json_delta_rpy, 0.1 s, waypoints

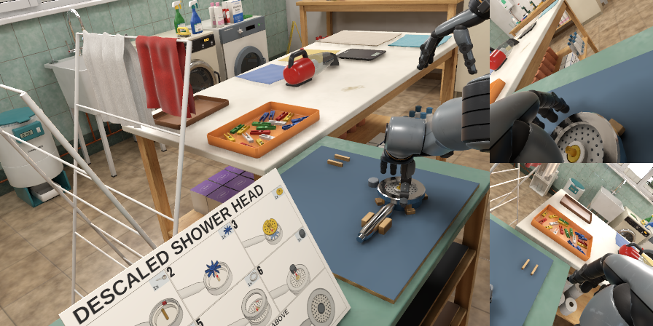R 505 11 314, 0 0 -100, 100 0 0, 96, tips 17 -13 122, 29 106 123, 6 107 125, -18 107 121. L 513 177 53, 3 0 -100, -60 80 -2, 96, tips 17 24 116, 30 -117 117, 6 -119 118, -19 -118 114. Base. Camera 40 1001 633, 71 -54 -46, -65 -75 -13

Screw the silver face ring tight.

{"right": {"position": {"x": 0.1, "y": 0.5, "z": 0.0}}, "left": {"position": {"x": -2.5, "y": -1.2, "z": -1.2}, "rotation": {"roll": 0.0, "pitch": 0.0, "yaw": 11.5}, "thumb": {"thumb_x": -0.2, "thumb_y": 0.5, "thumb_z": -0.3}, "index": {"index_x": 0.5, "index_y": -0.6, "index_z": -0.8}, "middle": {"middle_x": 0.0, "middle_y": 0.1, "middle_z": -0.7}, "ring": {"ring_x": 0.3, "ring_y": 0.5, "ring_z": 0.7}}, "base": {"forward": 0.7, "left": 0.0, "turn_left": 0.0}}
